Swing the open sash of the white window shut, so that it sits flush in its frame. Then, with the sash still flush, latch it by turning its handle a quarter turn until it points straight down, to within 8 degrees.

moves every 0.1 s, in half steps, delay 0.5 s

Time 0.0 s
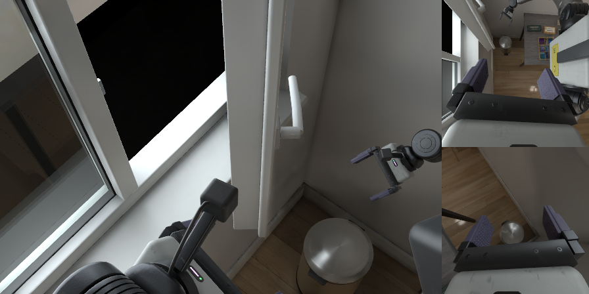C558 R579793407423563486463475589094e670730365 L499628295551572547566503425094e453658225

hold
R496492500502498501500
R487480501503496499495
R473460503505492498500
R463440503509488499489
R454420504513484499500
R449408505515482499486
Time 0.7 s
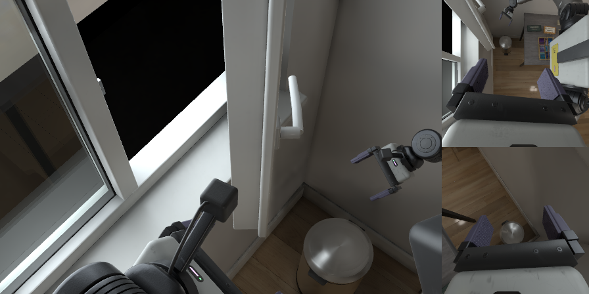C558 R578793407423563486462474589094e670730365 L499628295551572547566503425094e453658225

R451402505515482499500
R456400503515480499494
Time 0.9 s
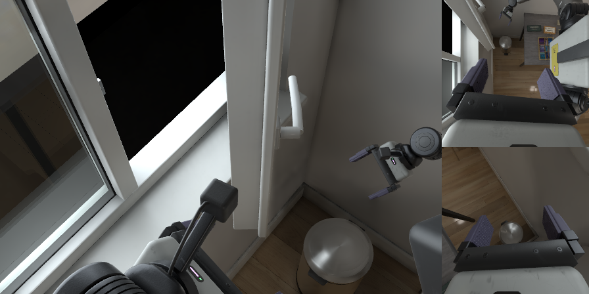C558 R576789407424564485460473587094e669728367 L499628295551572547566503425094e453658225

R461398501520480499500
R464396499519480501493
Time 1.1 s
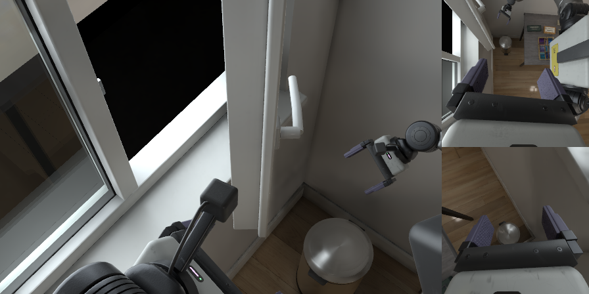C558 R571781408425565484455469584083e668725370 L499628295551572547566503425094e453658225

R468394499519480501500
R475392499521480501493
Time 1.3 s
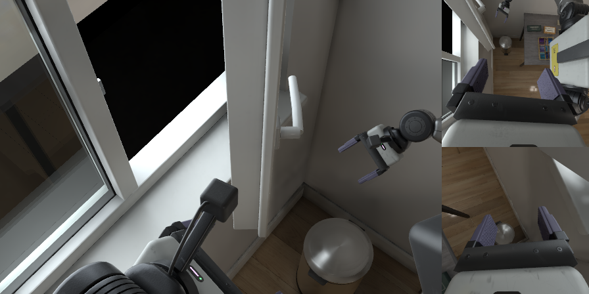C558 R565770408427566482449464578077e666721373 L499628295551572547566503425094e453658225

R480392497523480502500
R483392494523480502493
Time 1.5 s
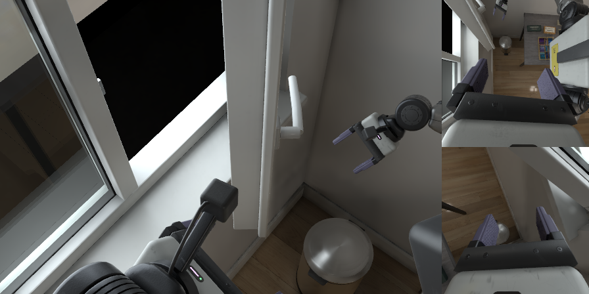C558 R561759408429568482443459572071e664718375 L499628295551572547566503425094e453658225

R484390492522480504500
R486390491524482505500
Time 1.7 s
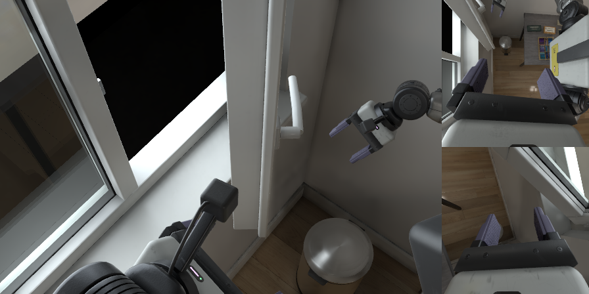C558 R558748408430569481438455564064e662716378 L499628295551572547566503425094e453658225

R486392486525484503500
R487392483525484503500
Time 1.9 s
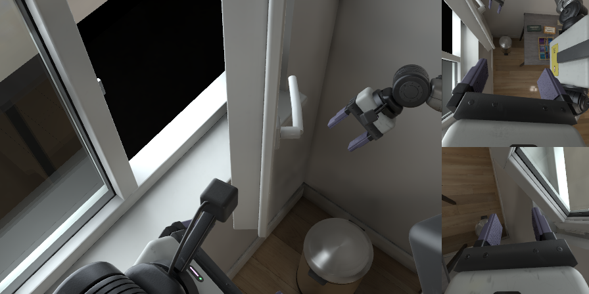C558 R556736408431570482434449555057e660714379 L499628295551572547566503425094e453658225

R485392482524486505500
R484394479524488505500
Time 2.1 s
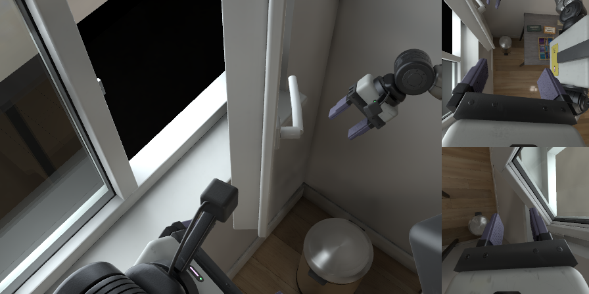C558 R554724407431571483431444546050e657712381 L499628295551572547566503425094e453658225

R480394478524490505500
R477394476524490505500
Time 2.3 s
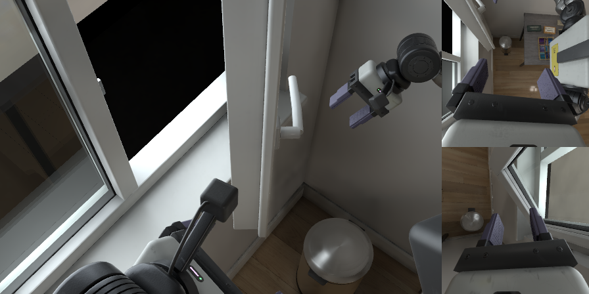C558 R552712406432572485429440536050e654710383 L499628295551572547566503425094e453658225

R475402476523492502500
R472412477520494503500
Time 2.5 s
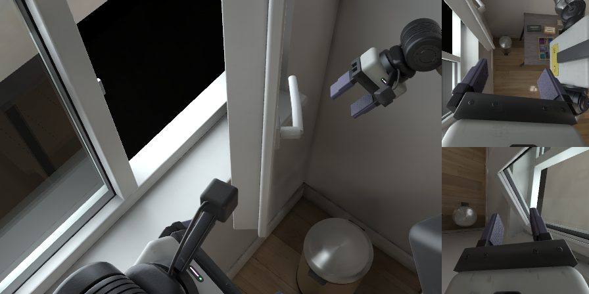C558 R551701404431572488428436527050e649708385 L499628295551572547566503425094e453658225

R477430481516496504500
R483452487512498502500
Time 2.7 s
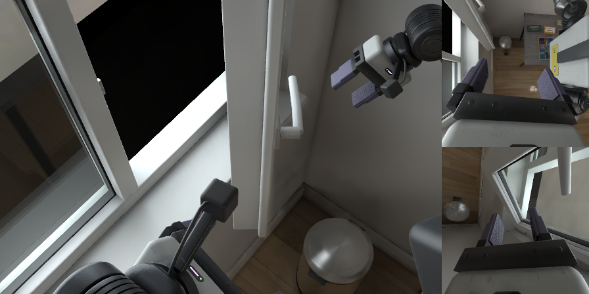C558 R549689402431572492428433518050e643706388 L499628295551572547566503425094e453658225

R490474492
R495490496
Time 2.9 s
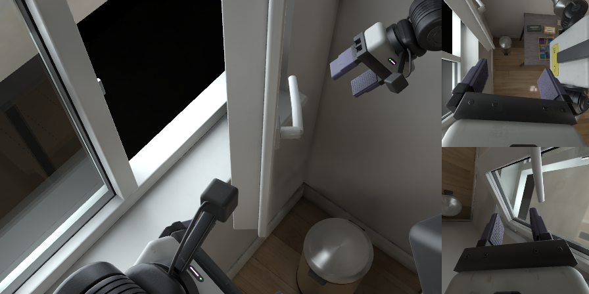C558 R546678399430572496428431509050e636702390 L499628295551572547566503425094e453658225

hold
hold
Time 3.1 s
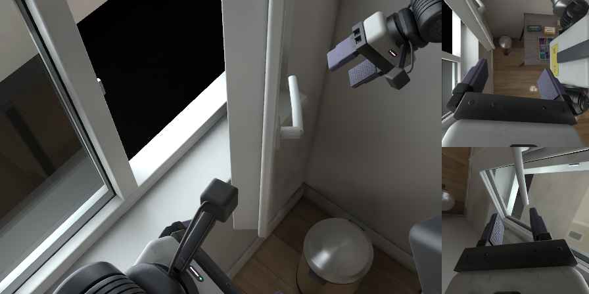C558 R544670397429571500429430504050e630699392 L499628295551572547566503425094e453658225

R492510499
R481522499500498500497
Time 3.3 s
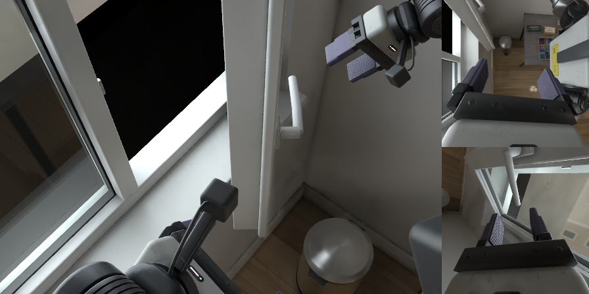C558 R543667396429571501429429502050e627697392 L499628295551572547566503425094e453658225

R465540498
R452552497
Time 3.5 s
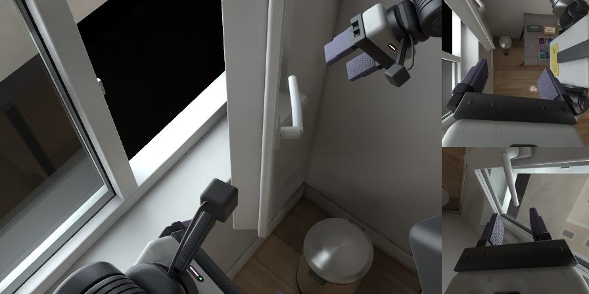C558 R543667396429571501429429502050e627697393 L499628295551572547566503425094e453658225

R446558497
R446556497500500500496
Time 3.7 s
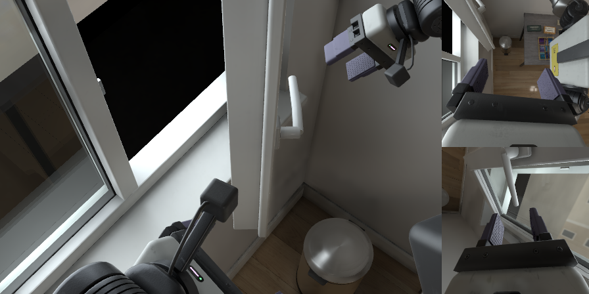C558 R542667396429571501429429502050e627698392 L499628295551572547566503425094e453658225

R454550498
R462540499500500500460
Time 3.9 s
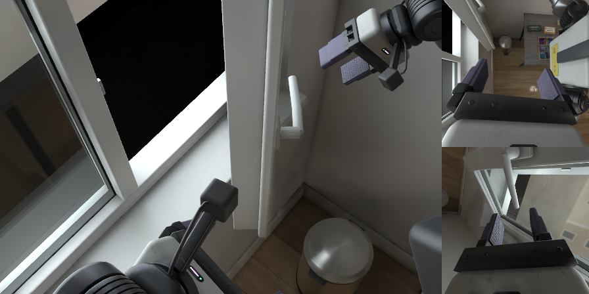C558 R538671396429571501429429501047e625700392 L499628295551572547566503425094e453658225

R474528501502500501460
R483516500502500501465
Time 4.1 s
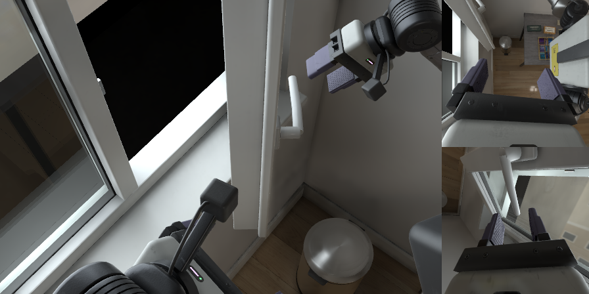C558 R533678395429571501429429501047e623703392 L499628295551572547566503425094e453658225

R492508499
hold
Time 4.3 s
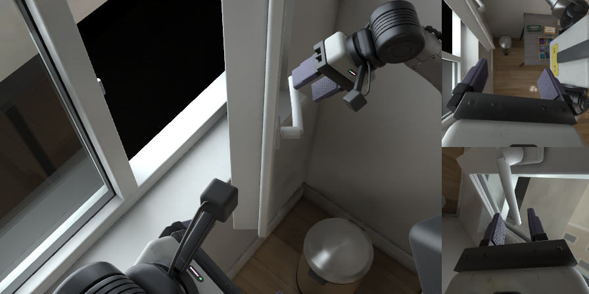C558 R527683395430571501429430501043e620706392 L499628295551572547566503425094e453658225

R500502500
hold
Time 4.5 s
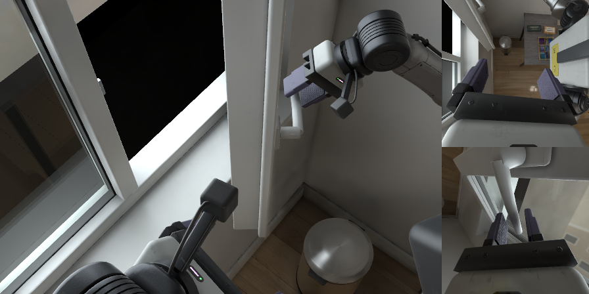C558 R524686395429571501429429501025e618707392 L499628295551572547566503425094e453658225

R498502499498502499500
R487502500498504499500
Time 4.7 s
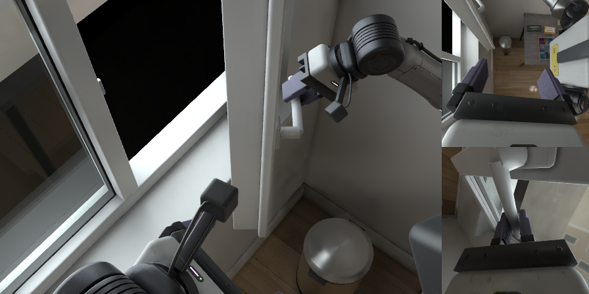C558 R523687395429571501429429500017e618708392 L499628295551572547566503425094e453657225

R475502499498510499500
R451502499498516499500
R429502502498524499500
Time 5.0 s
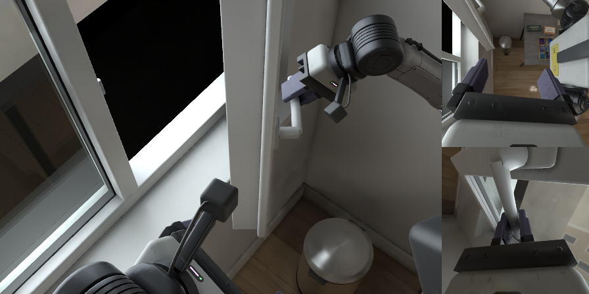C558 R523687395429571501429429500016e618708392 L499628295551572547566503425094e453658225

R410502507497528501500
R404502512497530501500
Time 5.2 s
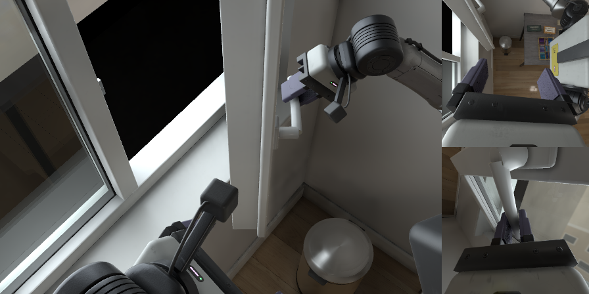C558 R522687395429571502429429501016e617708392 L499628295551572547566503425094e453658225

R401502519497532501500
R404502524498532499500e411476480
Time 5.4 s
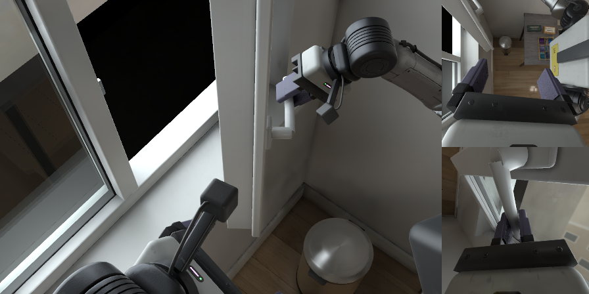C558 R518687395430571506429429505016e612707392 L499628295551572547566503425094e453658225

R405502531497530501500e415472477
R410502535497530501500
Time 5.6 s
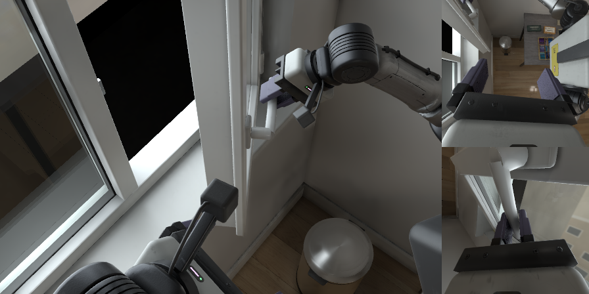C558 R508687395430571514430429512016e603706391 L499628295551572547566503425094e453658225

R418502538497528501500
R429502538497526501500
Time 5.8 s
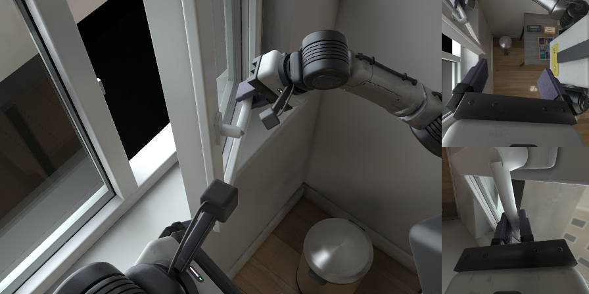C558 R498687397432570522433429520016e593705389 L499628295551572547566503425094e453658225

R443502534497522501500
R451502533497518501500
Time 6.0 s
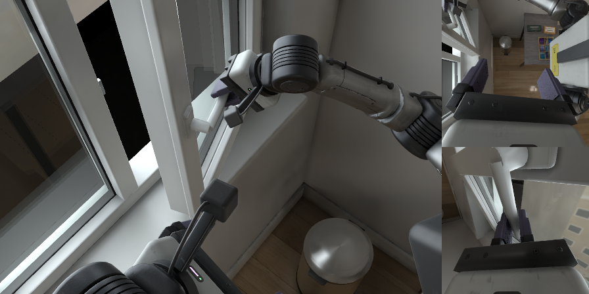C558 R487687400436570530435429528016e584702387 L499628295551572547566503425094e453658225

R462502529497514501500
R470502523497512501500
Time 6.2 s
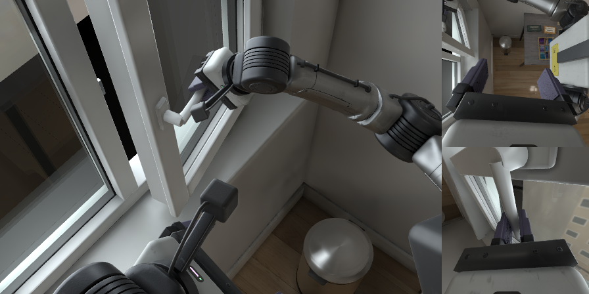C558 R478687403439570537439429535016e575699383 L498628295551572547566503425094e453658225

R481502516497508501500
R489502513497504501500
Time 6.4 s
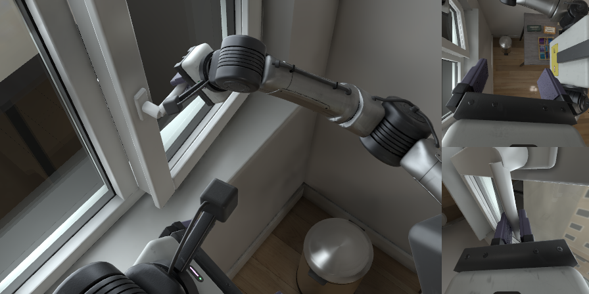C558 R471687407443570542442429540016e568696379 L498628295551572547566503425094e453658225

R492502510
R492502510499504502500
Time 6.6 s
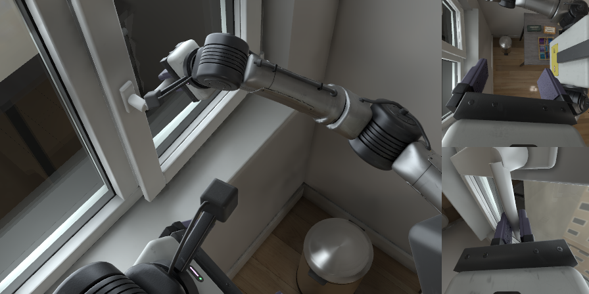C558 R467687410445571545445429544016e563693376 L499628295551572547566503425094e453658225

hold
hold
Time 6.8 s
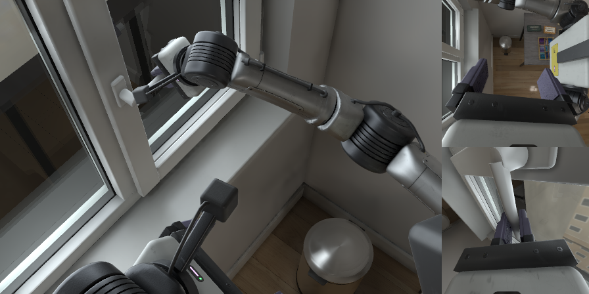C558 R465687411447571546446429546016e560691375 L499628295551572547566503425094e453658225

R490508509493504508500
R488514508484504515500
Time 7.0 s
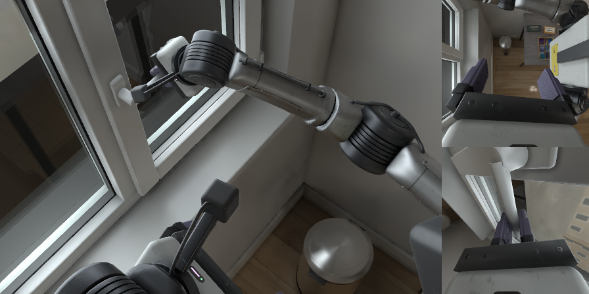C558 R465687411447571546446430546016e560691374 L499629295551572547566503425094e454658225

R487524506472504524500e509524505
R486536503466506528500e511534506
R483544500461508530500
R482548498461508530500
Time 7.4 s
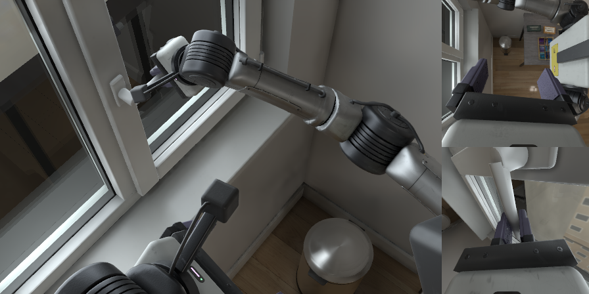C558 R465687411447571546446430546016e560691374 L499629295551572547566503425094e453658225

R479548494462506529500
R477548492460506528500
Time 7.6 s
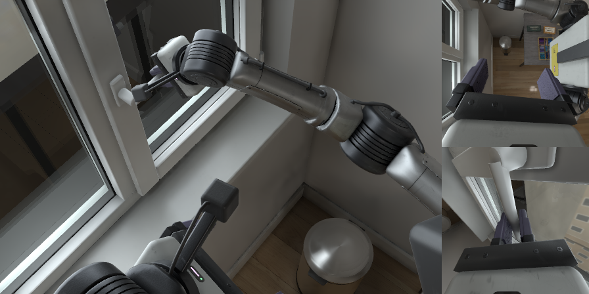C558 R464687411443570543448429548018e562693375 L499628295551572547566503425094e453658225

R474546488460506528500
R473544486460506528500
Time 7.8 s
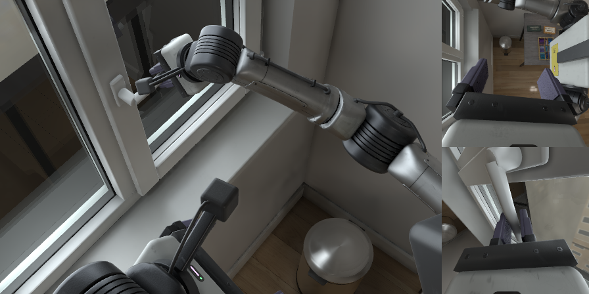C558 R464689411437569536455430555019e563697376 L499628296551572547566503425094e453657225

R469540484461506526500
R468538482461506526500
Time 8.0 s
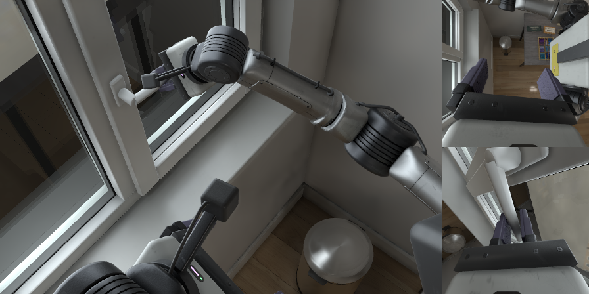C558 R464692411430566528461432563019e565702377 L499629296551572547566503425094e453658225

R467536479461506526500e494542483
R466534477460504528500
